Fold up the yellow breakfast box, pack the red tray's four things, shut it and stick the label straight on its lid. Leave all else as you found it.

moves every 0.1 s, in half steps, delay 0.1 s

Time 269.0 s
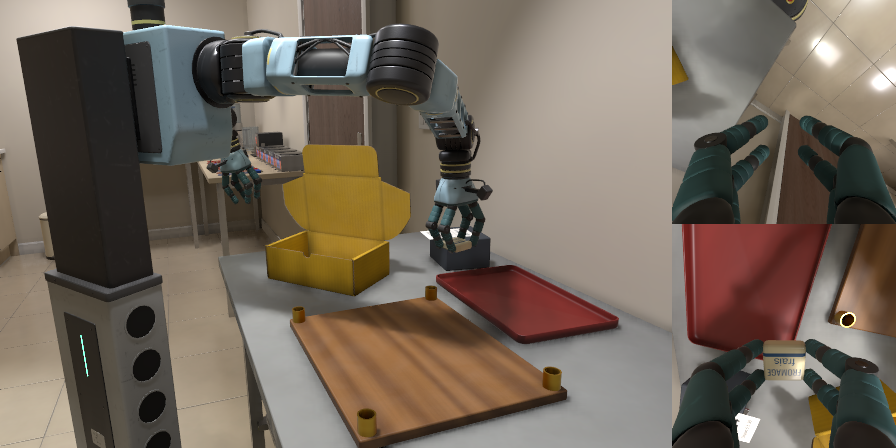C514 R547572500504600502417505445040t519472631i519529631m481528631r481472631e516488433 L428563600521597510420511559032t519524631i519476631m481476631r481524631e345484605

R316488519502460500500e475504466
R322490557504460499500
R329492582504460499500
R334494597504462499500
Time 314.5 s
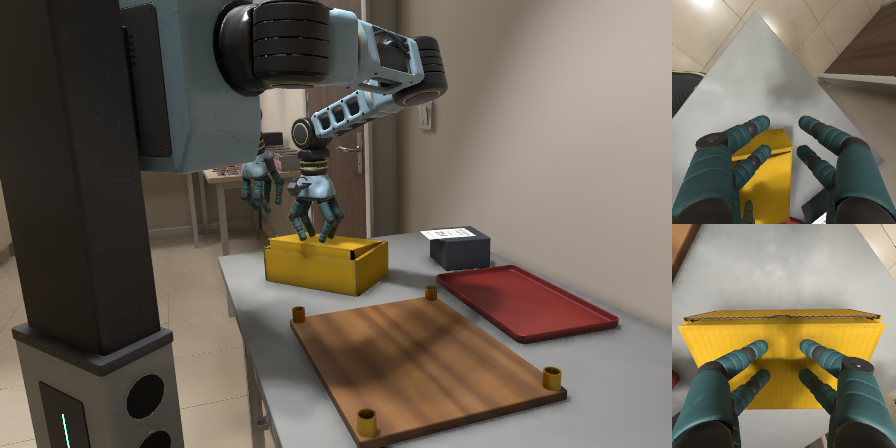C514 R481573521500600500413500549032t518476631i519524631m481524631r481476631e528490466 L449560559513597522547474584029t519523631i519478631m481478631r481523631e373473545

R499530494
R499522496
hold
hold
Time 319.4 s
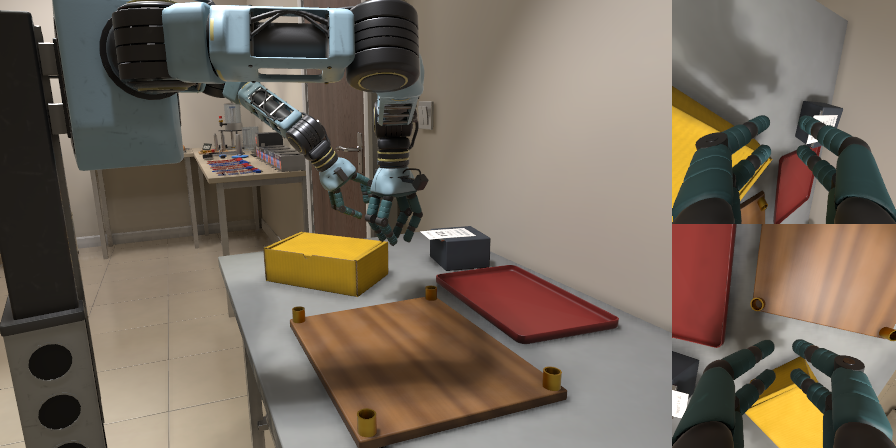C514 R521564488500600500415500447015t518484631i519515631m481513631r481484631e510484416 L514563549561577518573437525029t519523631i519478631m481478631r481523631e424484572

Rt500504500i500495500m500494500r500504500 L630536476514528456500
Rt500504500i500495500m500494500r500504500 L600556482511520455500
Rt500504500i500495500r500504500 L567576490509512455500
Rt500504500i500495500r500504500 L540584496508506458500
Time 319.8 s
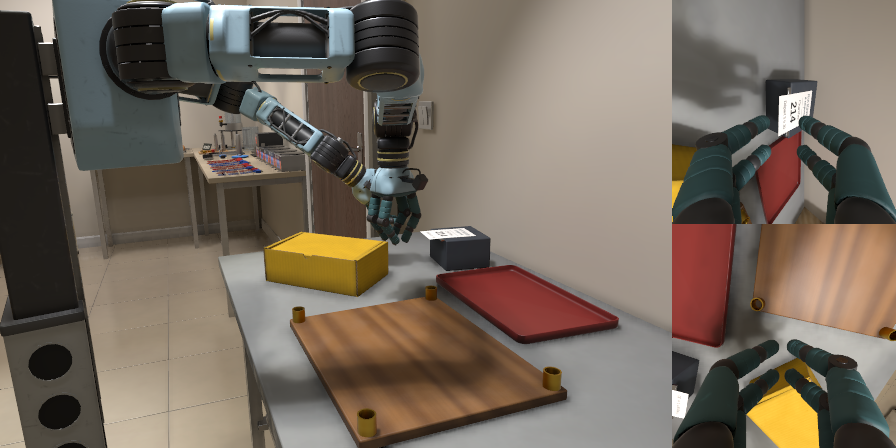C514 R521564488500600500415500447005t518489631i519510631m481507631r481488631e510484416 L534568545578561513560421510029t519523631i519478631m481478631r481523631e430498564

Rt500504500i500495500r500504500 L518568500506504468500
Rt500504500r500504500
Rt500504500m500499500r500504500
Rt500502499i500495498m500495498r500503499
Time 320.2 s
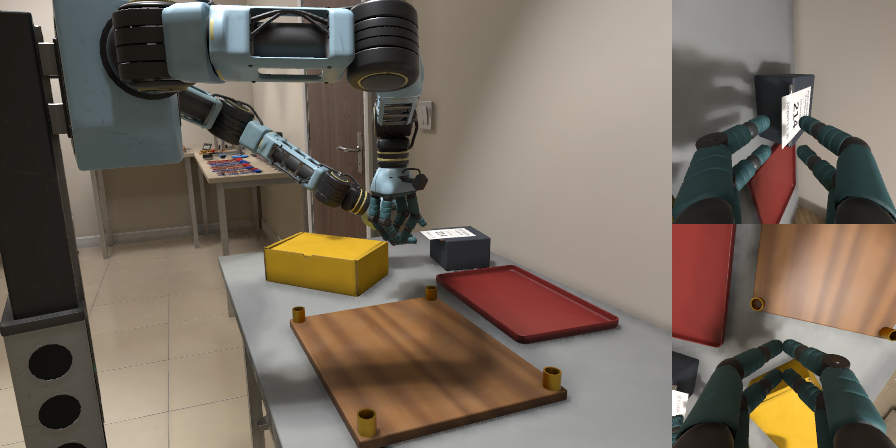C514 R521564488500600500415500447000t518492631i519506632m481506632r481491631e510484416 L538577545587548512547412507029t519523631i519478631m481478631r481523631e428511560

Rt500504498i500493497m500493497r500505498 L498502500
Rr500505498
hold
L502498500t500495500i500505500m500505500r500494500
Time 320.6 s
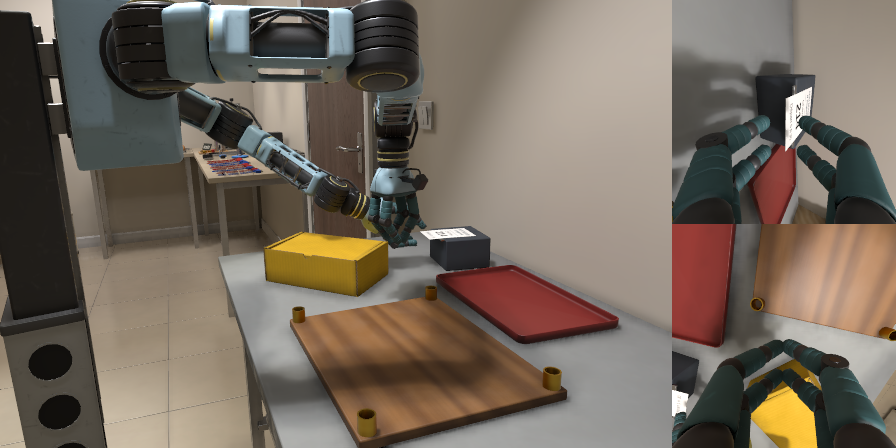C514 R521564488500600500415500447000t518493631i519505631m481505631r481492631e510484416 L538578545588547512546412507029t519523631i519478631m481478631r481523631e428512559

L519502502501498496500
L538508505501498494500t500495500m500505500
L540508504500500492500t500495500i500505500m500505500r500494500
Rt500503499 L533506503502500491500t500495500i500505500m500505500r500494500
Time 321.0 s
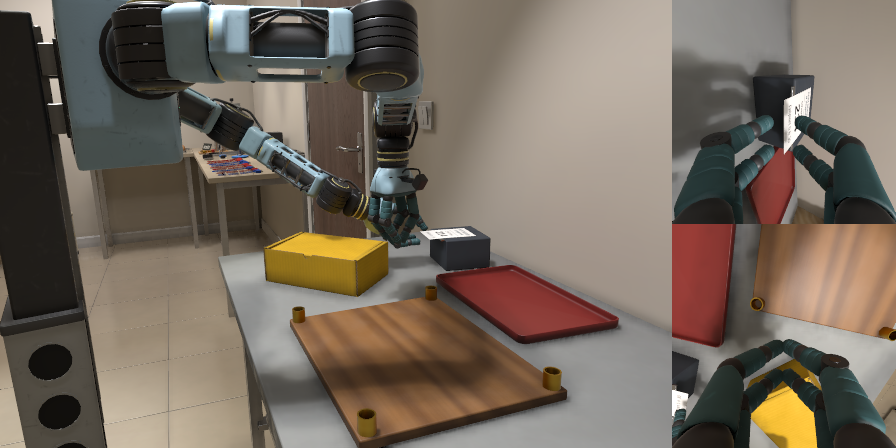C514 R521564488500600500415500447000t518493631i519505631m481505631r481492631e510484416 L542579546588545513544411507019t519517631i519482631m481482631r481517631e431514555

L523502503502500491500t500495500m500505500r500494500
L517502503t500495500i500505500m500505500r500494500
Lt500495500i500505500m500505500r500494500
Rm500495498 Lt500495500i500505500m500505500r500494500
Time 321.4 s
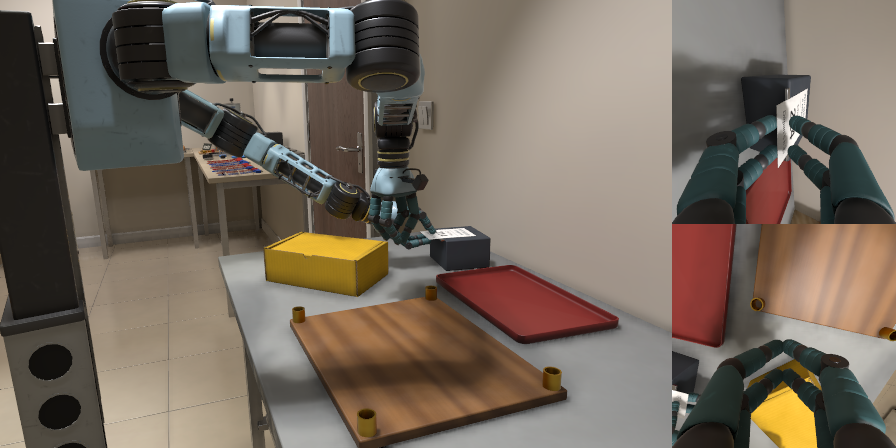C514 R521564488500600500415500447000t518493631i519505631m481505631r481492631e510484416 L546579546590542513541409506008t519511631i519487631m481488631r481510631e432517551

Ri500495498r500504498 L500498500500500498500t500495500i500505500m500505500r500495500
Rt500503499 Lt500495500i500505500m500505500
Li500505500m500501500r500499500
Rt500502498i500495497m500495497 Lt500495497i500508496m500509495r500490495
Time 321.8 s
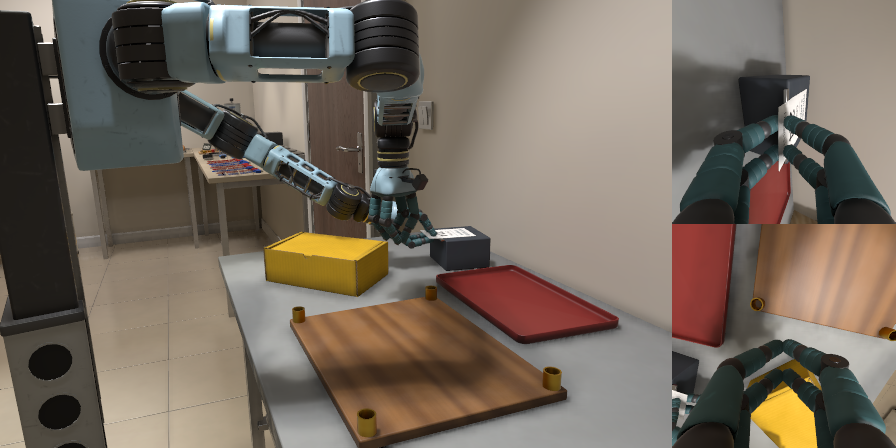C514 R521564488500600500415500447000t518493631i519505631m481505631r481492631e510484416 L547579546590541513540409506000t519506631i519491632m481492632r481507632e432517550

Lt500490494i500517491m500518490r500481490
L498496498t500485491i500523485m500524485r500475484
Rm500496498 L496488499500500498500t500486492i500522487m500523487r500476485
Ri500496498 L493478497501500496500m500522487
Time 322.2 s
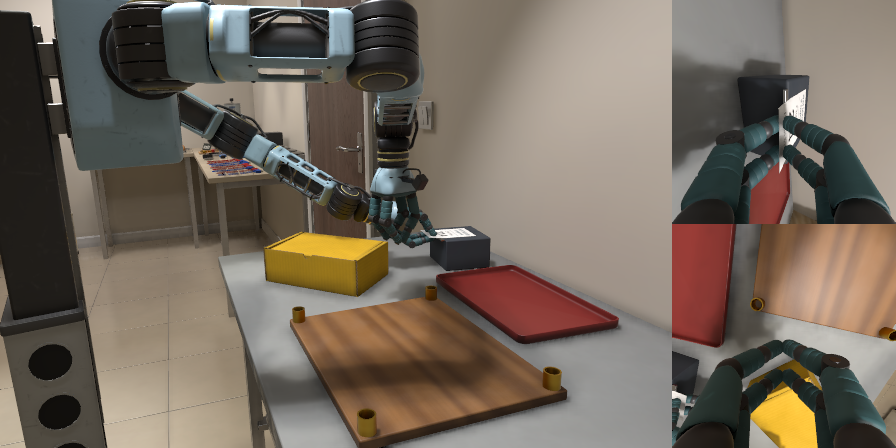C514 R521564488500600500415500447000t518492630i519505631m481505631r481492631e510484416 L547579546591541513540409506000t519505630i519494630m481494630r481505631e432517551

L489462498501500494500t500487493r500477486
L485448497502500491500
L482436500502500489500
Rr500503498 L479428498502500487500
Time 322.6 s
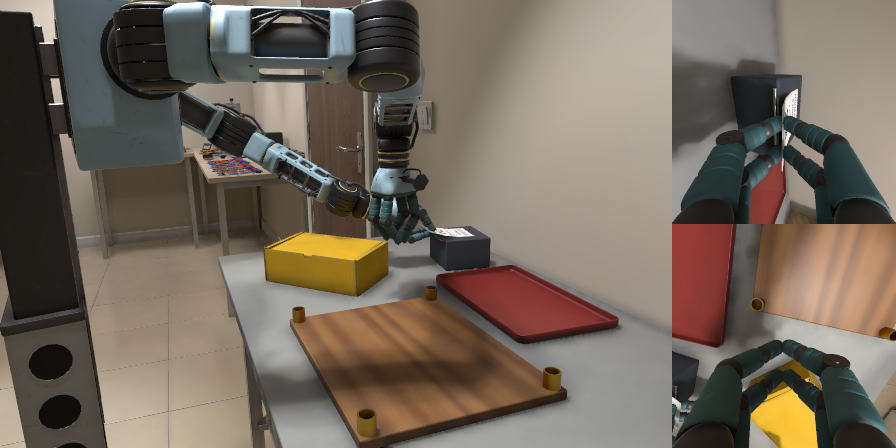C514 R521564488500600500415500447000t518492630i519505631m481505631r481492631e510484416 L546574546592538513537407505000t519505630i519494630m481494630r481505631e430515555

L471420496502500487500
L466418495502500489500e472462551
Rt500502499m500496498 L471436496
L481460498501500496500
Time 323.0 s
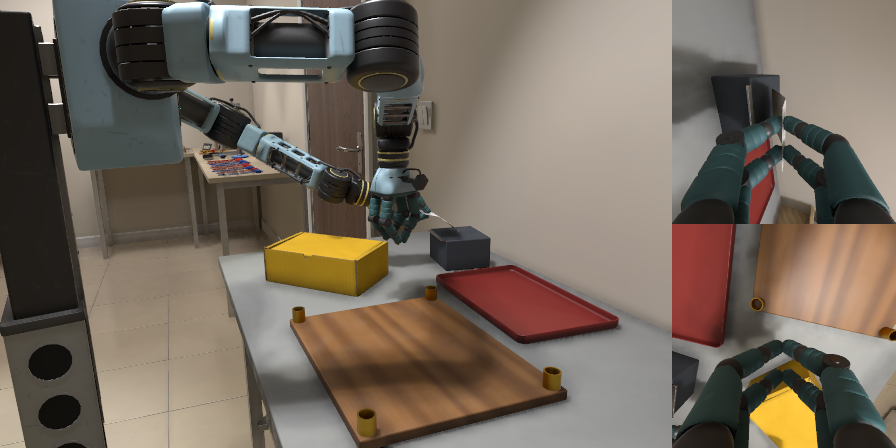C514 R521564488500600500415500447000t518492630i519505631m481505631r481492630e510484416 L542562546594532514532405505000t519505630i519494630m481494630r481505631e425510563

Ri500497498
hold
L498498498
hold
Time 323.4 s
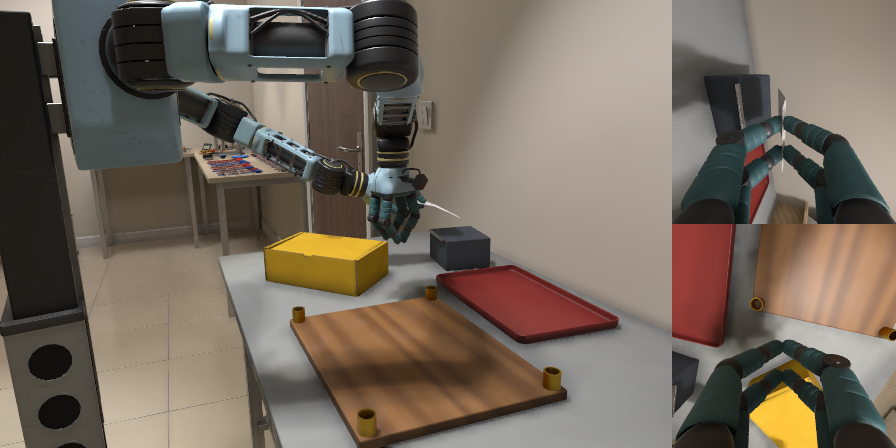C514 R521564488500600500415500447000t518492630i519505630m481504631r481492630e510484416 L541559545594531514531405504000t519505630i519494630m481494630r481505631e425509564

R498498502500498500500 L489498494500496500500
R497498517500490500500 L452498477500480498500
R497498535500478500500 L409498455500462498500
R494500552500470500500m500497498 L373500436500446500500
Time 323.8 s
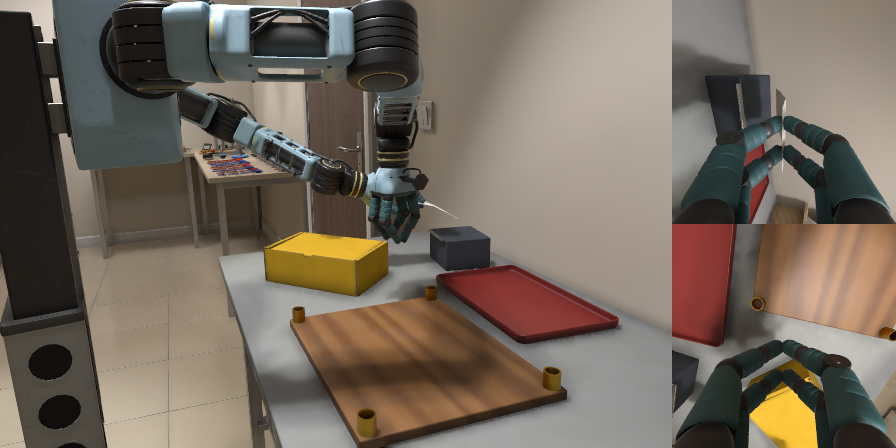C514 R521564489500600500416500445000t518492630i519505630m481504631r481492630e510484418 L538559544593531518530405506000t519505630i519494630m481494630r481505631e423510565

R494500558500466500500 L355500427500438500500
R494500562500464500500 L348498425500434500500e502556461
R496498562500464498500 L346498423500432500500
R496500562500464498500 L346500423500432500500
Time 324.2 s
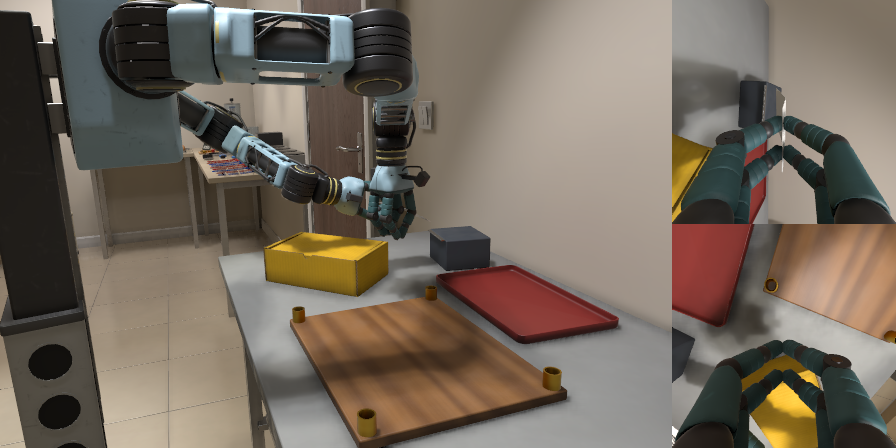C514 R520564498500600500427499431000t518492630i519505630m481505630r481492630e508486427 L516559534584531545527405515000t519505630i519494630m481494630r481505631e422518561

R496500560500464500500t500500501i500501501m500502501r500500501 L348500425500432500500
R493500557502468500500 L361500428500438500500e498580409
R492498553502472500500m500501501r500501501 L377500435500444500500e445616389
R490500551502474500500t500502500r500503500 L393502444500450500500e402632369
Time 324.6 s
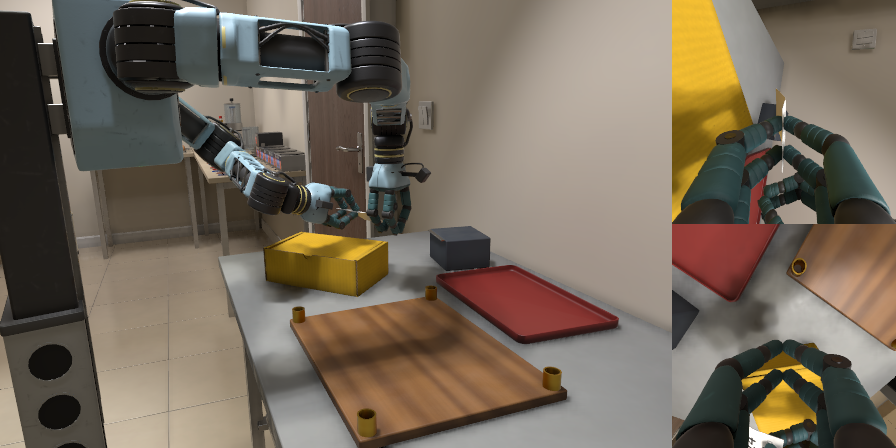C514 R520564507499600499441499419000t518492631i519507631m481507631r481491631e505488436 L494559524564531570521405523000t519505630i519494630m481494630r481505631e421530549

R479502559500480498500t500501499i500497498m500496498r500503498 L415512464500460500500e394614381
R463504569500486498500t500506496i500489494m500488494r500510494 L438522486502470500500e414576407
R450504577t500510494i500483490m500482490r500517491 L465532501e439544439
R448506576t500508496i500486493m500485492r500513493 L486534509e457526458
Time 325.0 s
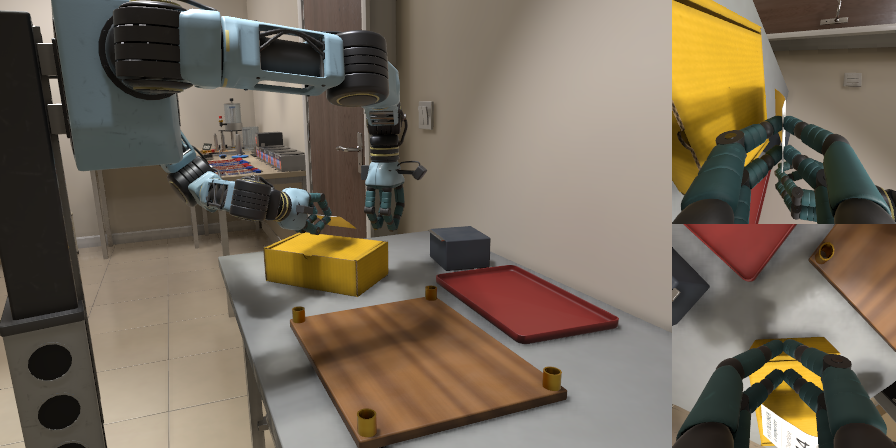C514 R517565516500600499450499413000t518493630i519505630m481505630r481493630e500490446 L482561518549532581516405527000t519505630i519494630m481494630r481505631e407544533

R460504555502498500500t500501500i500497499m500496498r500503499 L496528509502496500500e472514475
R476502531t500499500i500499499m500498498r500501499
Rm500498499
Ri500498499
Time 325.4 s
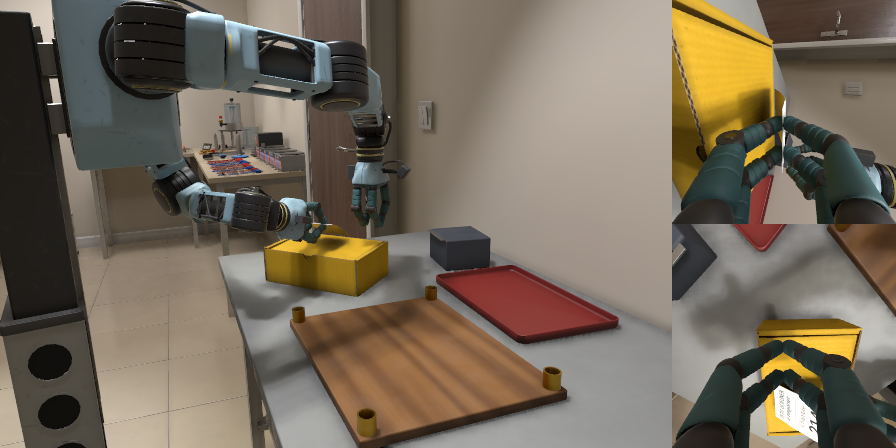C514 R511566525500600499451499413000t518492630i519506630m481506630r481492630e496491453 L481565520547531583515405527000t519505630i519494630m481494630r481505631e403546530

hold
hold
R485500505 L499512496495498503500e491506486
R468504513i500497499 L501526494489498506500e482510473
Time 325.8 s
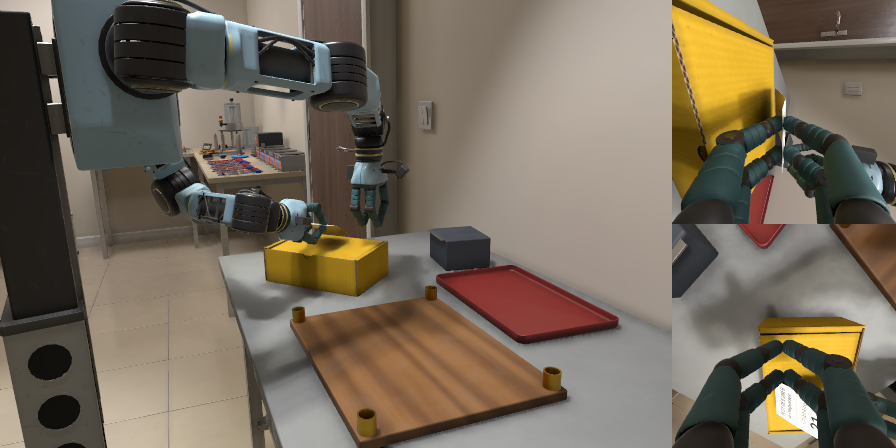C514 R511566525500600500451500413000t518492630i519506630m481506630r481492630e496491453 L481565520547531583515405527000t519505630i519494630m481494630r481505631e403546530

R444508524500498500500t500502500 L500534492480498512500e472514463
R427512533 L497532495474498513500e469514466
R414518540 L497524495474500513500e474510473
R413524542 L495518495474500513500
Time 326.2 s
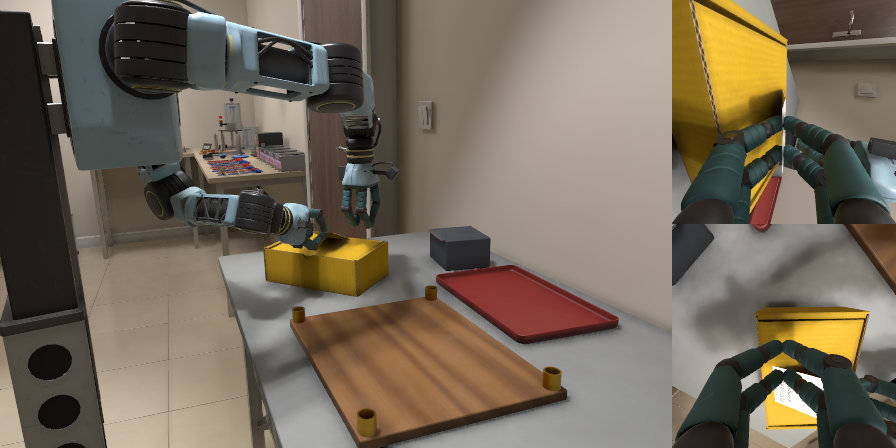C514 R504567529500600500452500413000t518492630i519505630m481506630r481492630e492492457 L481570519544542580520409537000t519505630i519494630m481494630r481505631e399548525

R420530537r500503499 L497514496480500512500
R435536530 L497512496484500509500
R455542519m500496498 L498508498489500506500
R475544509
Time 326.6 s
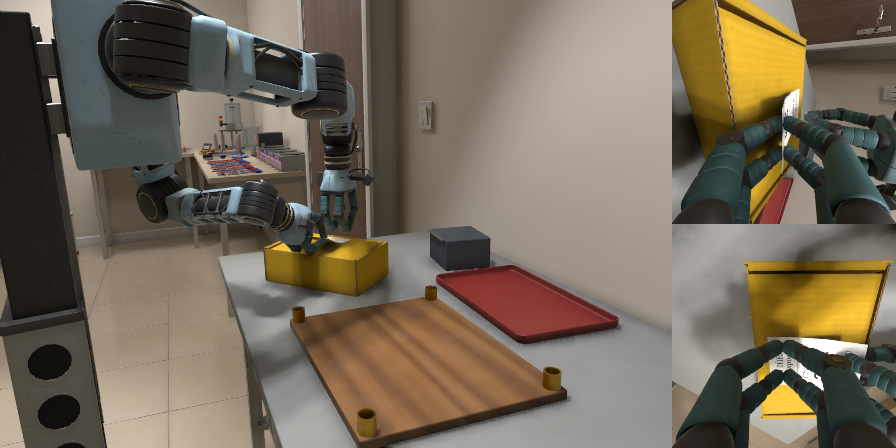C514 R492572535500600499452499413000t518492630i519506630m481506630r481492630e486496462 L480573518541553574525415546000t519505630i519494630m481494630r481505631e397549523

R488534502
hold
Rm500497499 L500498498
Rt500506498i500490496m500490496r500509497
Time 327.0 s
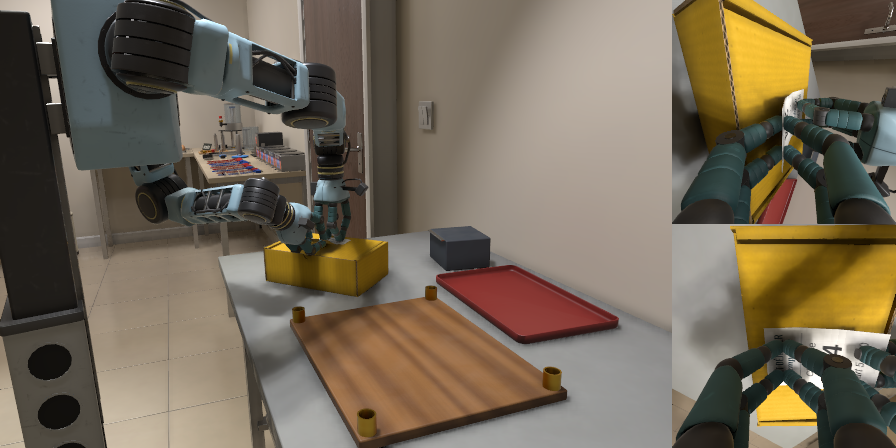C514 R490576536500600500452500412000t518493630i519506630m481505630r481493630e484498463 L480573518540555573526416548000t519505630i519494630m481494630r481505631e397549523

Rt500511495i500483491m500483491r500516492 L500498498
Ri500482491m500482491r500517492
Rt500511495
Ri500483491
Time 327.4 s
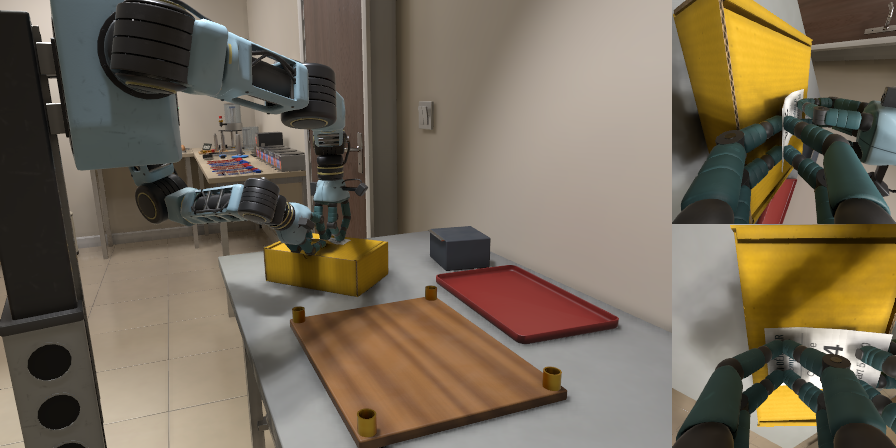C514 R490576536500600500452500412000t519493630i519504630m481504630r481494630e484498463 L480573518540555573526416548000t519505630i519494630m481494630r481505631e397549523

Ri500482491m500482491r500517492 Lt500491495i500517491m500516492r500482490
Rt500512495 Lt500497498i500506497m500506497r500494497
L500498498t500501500i500499500m500499500r500501500
Lt500503500i500497500m500497500r500503500
Lt500505500i500495500m500495500r500505500
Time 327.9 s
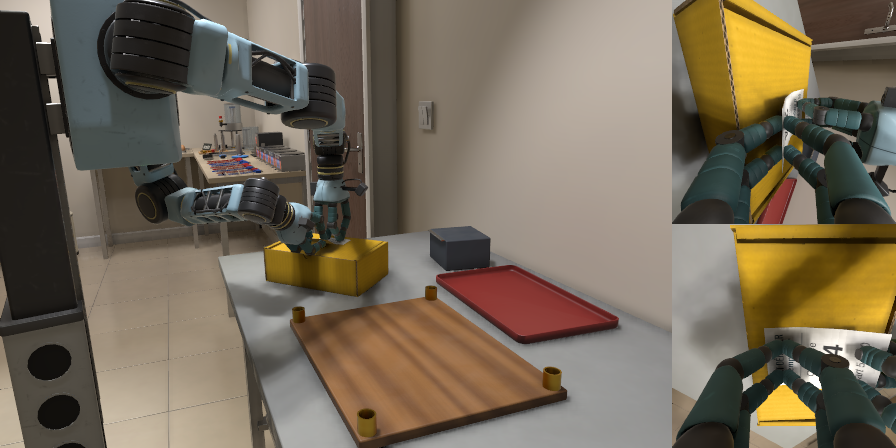C514 R490576536500600500452500412000t518493630i519504630m481504630r481493630e484498463 L480573518540555573526416548000t519506630i519493631m481492631r481506631e397549523

Lt500509501i500490500m500491500r500510500
Li500489500m500493500
Li500491500r500506500
Li500494500
